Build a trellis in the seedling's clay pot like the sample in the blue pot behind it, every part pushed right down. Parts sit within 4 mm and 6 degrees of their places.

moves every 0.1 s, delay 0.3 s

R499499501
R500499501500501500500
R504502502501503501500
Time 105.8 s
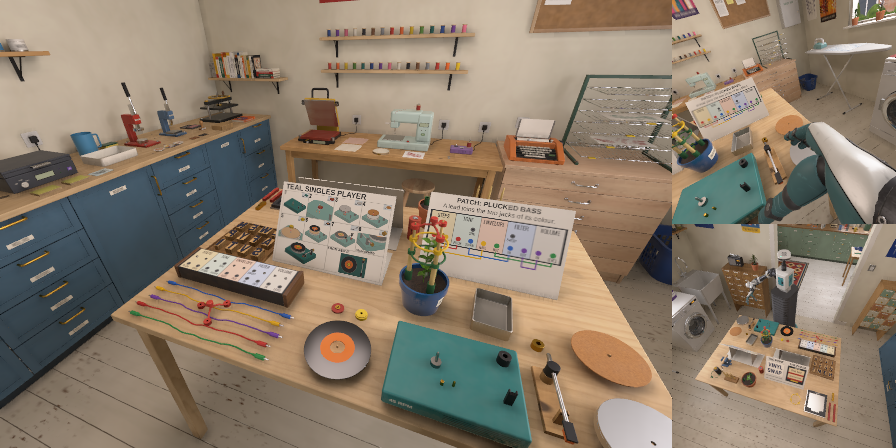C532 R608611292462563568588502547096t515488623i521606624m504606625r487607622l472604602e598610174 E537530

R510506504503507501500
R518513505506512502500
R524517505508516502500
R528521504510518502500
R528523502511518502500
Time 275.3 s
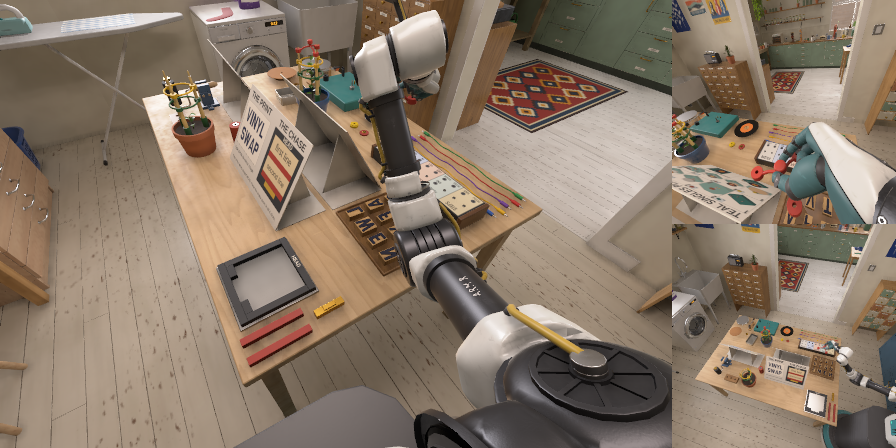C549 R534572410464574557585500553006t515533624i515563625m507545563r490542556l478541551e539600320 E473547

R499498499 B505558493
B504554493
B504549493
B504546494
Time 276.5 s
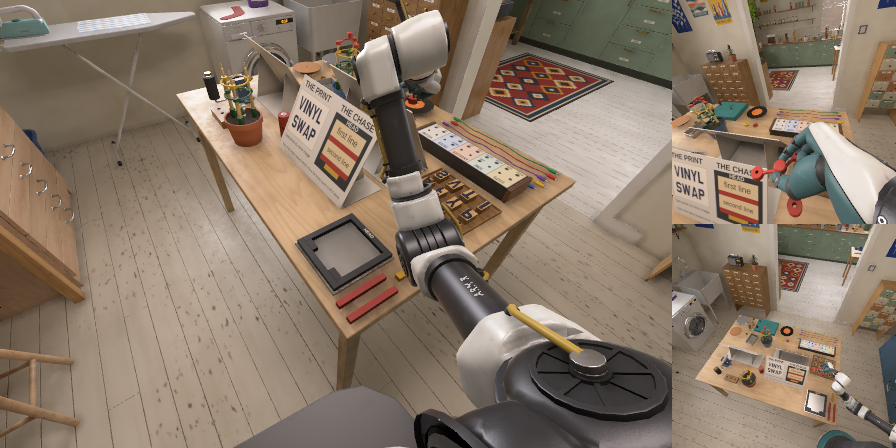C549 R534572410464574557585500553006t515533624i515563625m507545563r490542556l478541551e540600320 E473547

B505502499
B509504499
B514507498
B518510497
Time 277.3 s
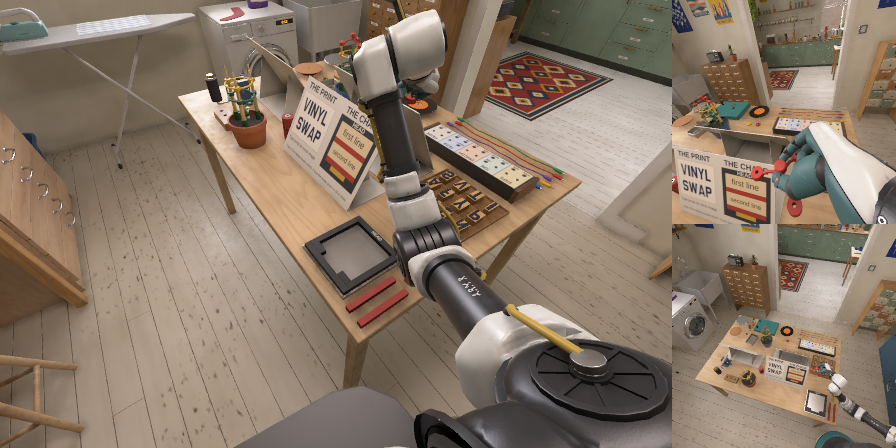C549 R533572410464574557585500553006t515533624i515563625m507545563r490542556l478541551e538600320 E473547

B536518495
B539520494
B541521494
B544522494
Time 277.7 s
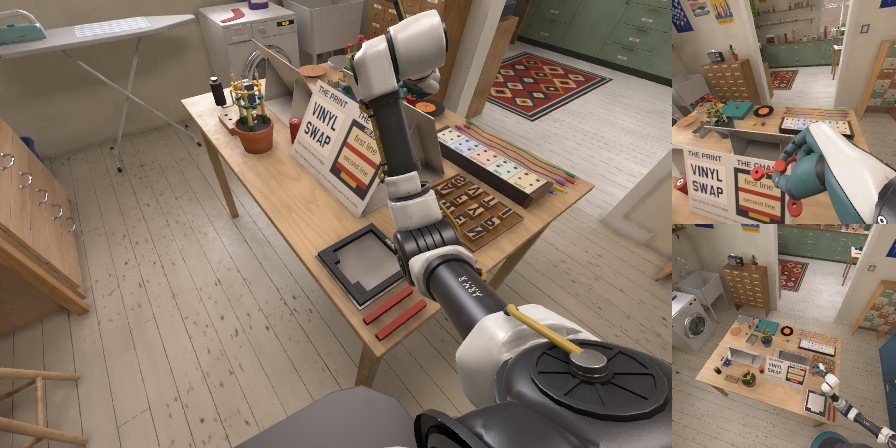C549 R533572410464573557585500553006t515533624i515563625m507545563r490542556l478541551e538600321 E473547

B546523493
B548524493
B550525493
B551526493
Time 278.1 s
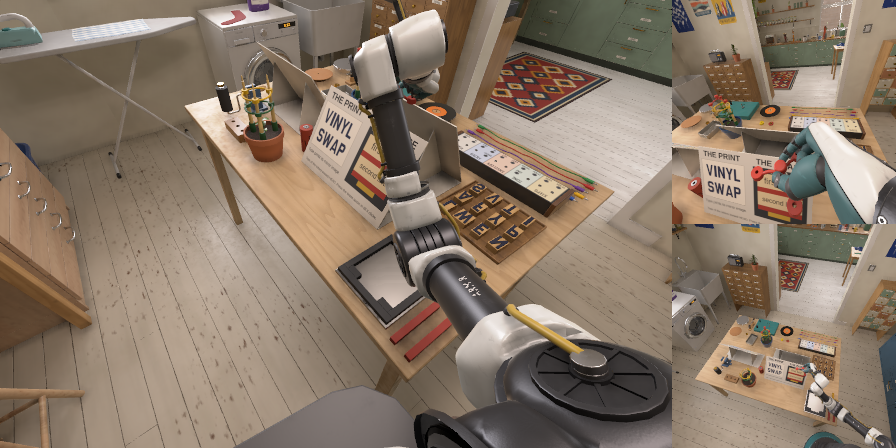C549 R533572410464574557585500553006t515533624i515563625m507545563r490542556l478541551e538600320 E473547

B551526492
B551527492
B552527492
B552526493
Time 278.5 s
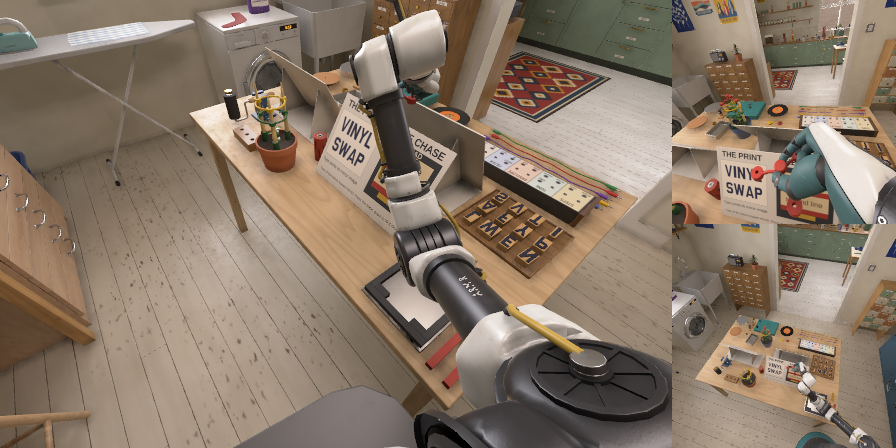C549 R533572410464574557585500553006t515533624i515563625m507545563r490542556l478541551e538600320 E473547

B552526493
B551526493
B550525492
B548524492
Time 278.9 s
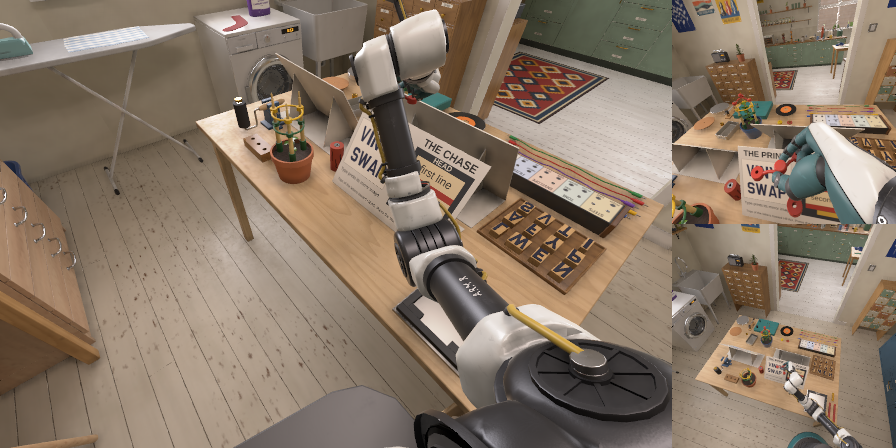C549 R533572410464574557585500553006t515533624i515563625m507545563r490542556l478541551e539600320 E473547

Rt499508498r500501500 B547524493
B546523494
B543522494
B540521494
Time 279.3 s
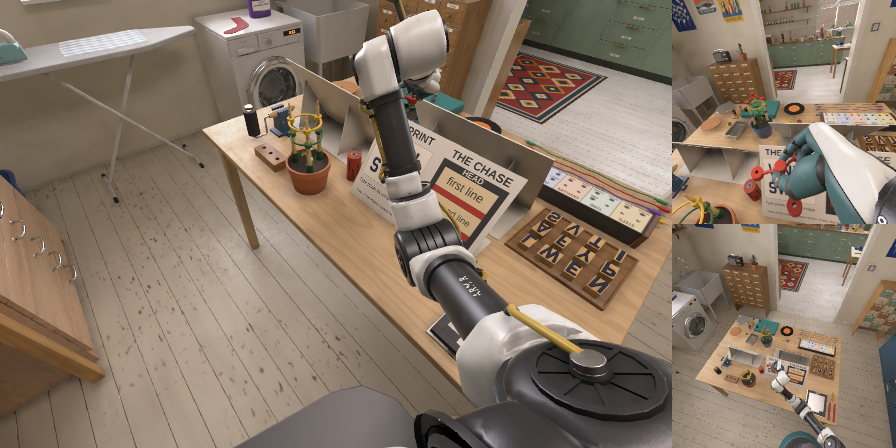C549 R534572410464574557585500553006t515533624i515563625m507545563r490543556l478541551e539600320 E473547

Rt501509498 B537519494
B535517495
B531516495
B528515496
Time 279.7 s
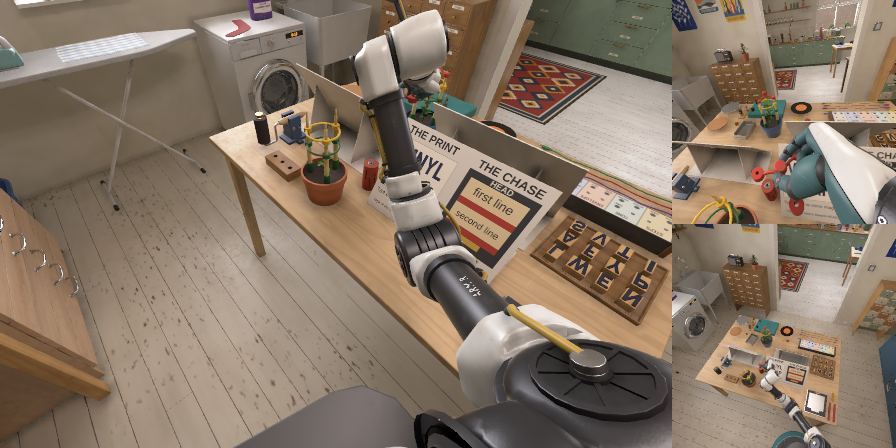C549 R534572410464574557585500553006t514533624i515563625m507545563r490543556l478541551e539600320 E473547

B524512497
B521510497
Rt502508497 B516508497
B512506498
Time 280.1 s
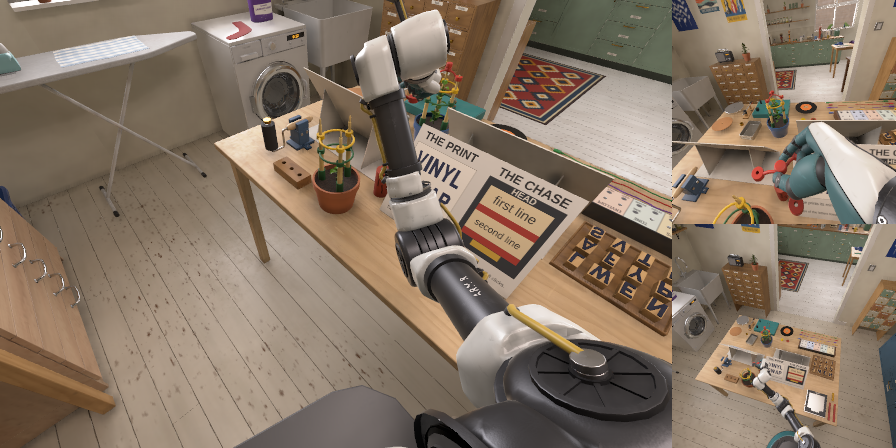C549 R534572410464574557585500553006t514533625i515563625m507545563r490543556l478541551e539600320 E473547

B507504499
B504502500
hold
hold
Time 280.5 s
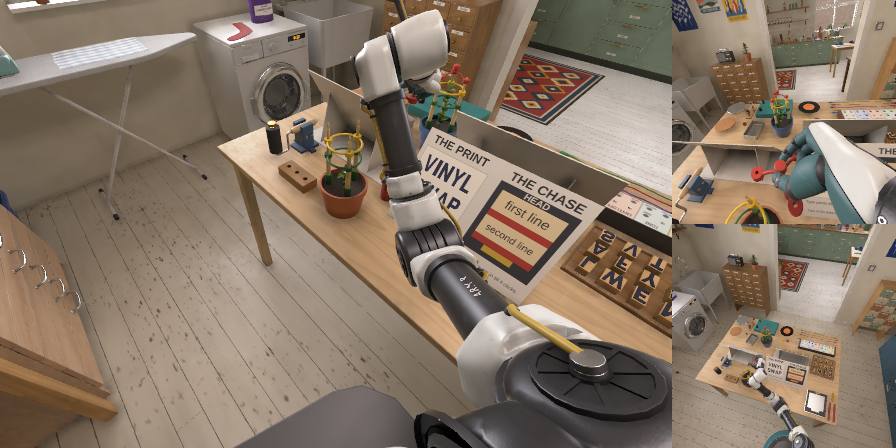C549 R534572410464574557585500553006t515533624i515563625m507545563r490543556l478541551e539600319 E473547

R493498501500496500500
R485497503500491500500
R477496505500487500500
R472496506501484500500
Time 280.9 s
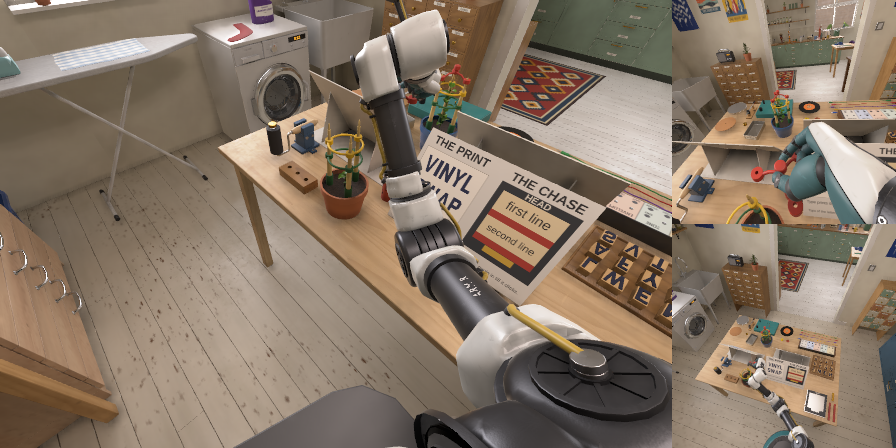C549 R533572410463574557584500554006t515533624i515563625m507545563r490543556l478541551e538600320 E473547

R471496507501483500500
R471497507500482500500
R471497507500482500500
R471499507501482500500
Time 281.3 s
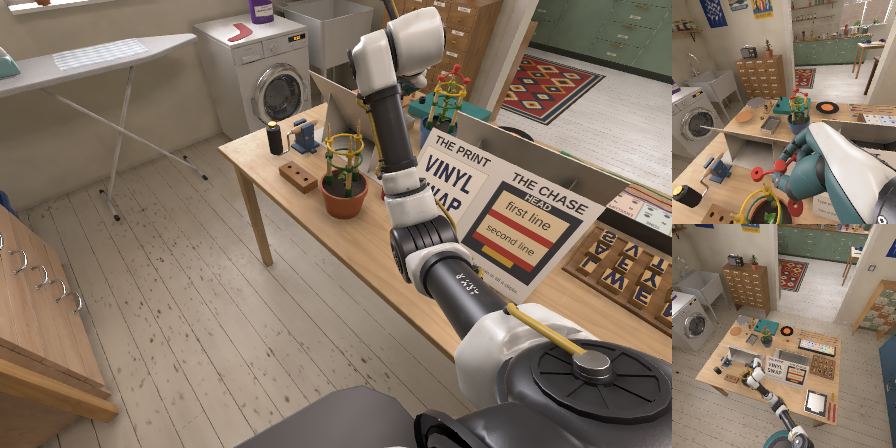C549 R522571413452573548571500570006t515533624i515563625m507545563r490543556l478541551e536598321 E473547

R474508506501484500500
R479518505500487500500
R487525502500492500500
R495526500
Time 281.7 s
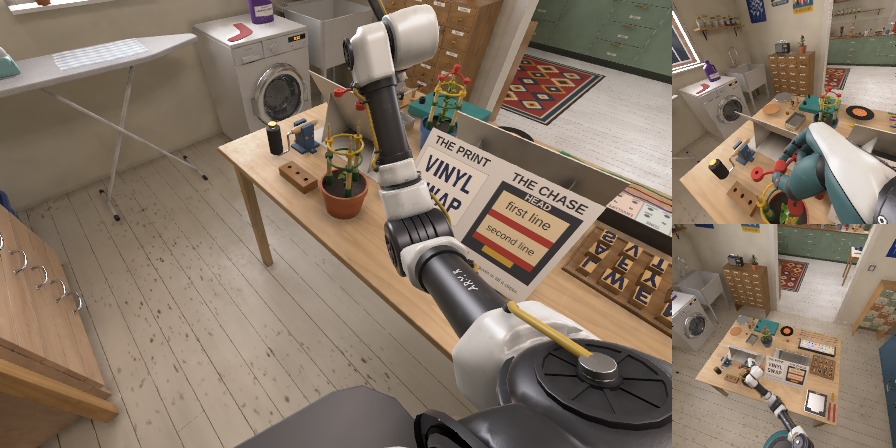C549 R511572416442574535552500585006t515533624i515563625m507545563r490543556l478541551e534596322 E473547

R499522498
R500516498
R500508498
hold
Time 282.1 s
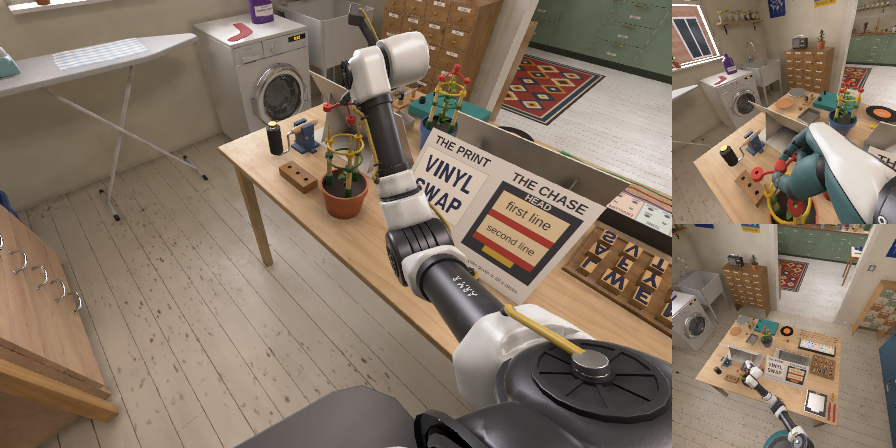C549 R507583417440574531546500589006t515533624i515563625m507545563r490543556l478541551e536601319 E473547

hold
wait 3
R500502498500502499500
R501506497500503499500
hold
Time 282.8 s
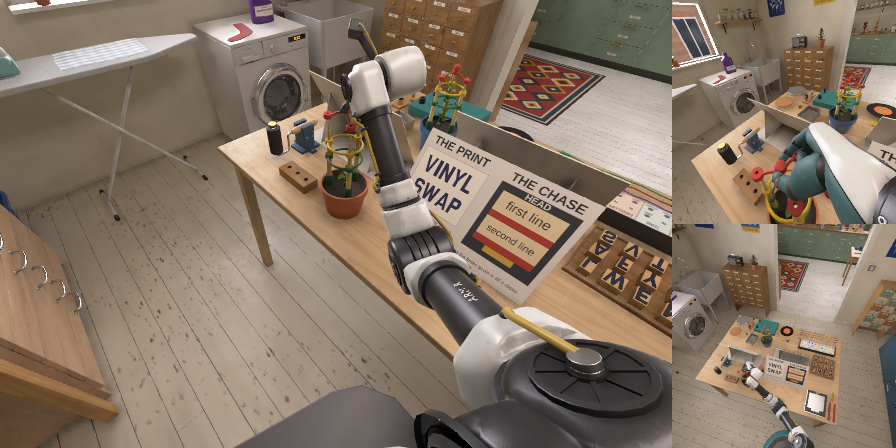C549 R508585417440574531546500589006t515533624i515563625m507545563r490543556l478541551e536603318 E473547

R500501497
hold
hold
hold
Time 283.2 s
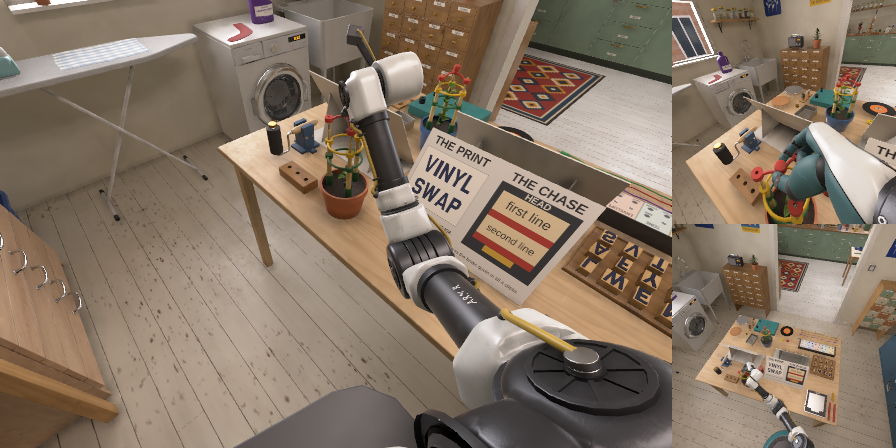C549 R508588416441574533548500588006t515533624i515563625m507545563r490543556l478541551e536604317 E473547

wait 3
R499498499
R499499500501500501500
R499500499
R499501499
R499501498
R499503498
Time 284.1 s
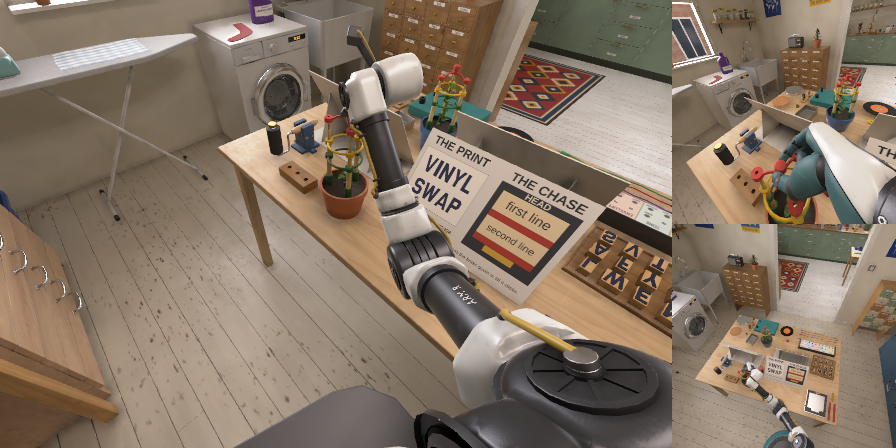C549 R508588416441573533548500588006t515533624i515563625m507545563r490543556l478541551e536605317 E473547

R499504498
R499504499
R500502499
hold
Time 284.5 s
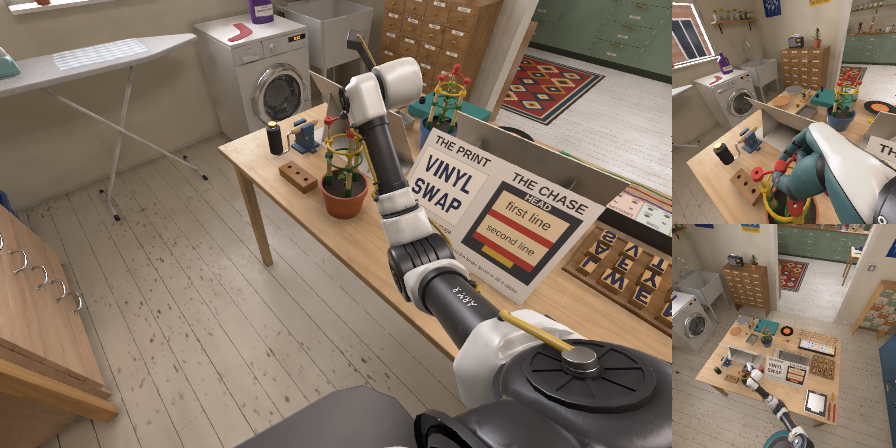C549 R508590416441573533548499588006t515533624i515563625m507545563r490543556l478541551e536606316 E473547

hold
hold
hold
hold
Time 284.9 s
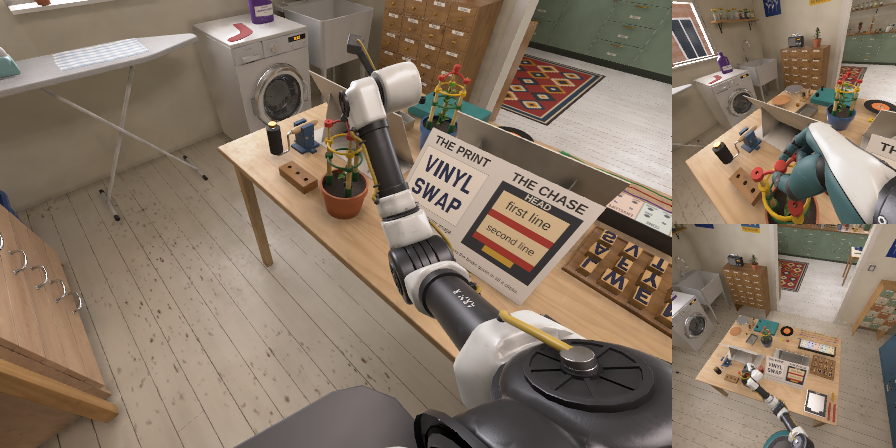C549 R508591416441573533548499588006t515533624i515563625m507545563r490543556l478541551e537606316 E473547

hold
R499499498
R499500498
R499501498
R500501498
R500503498
R500505498
hold
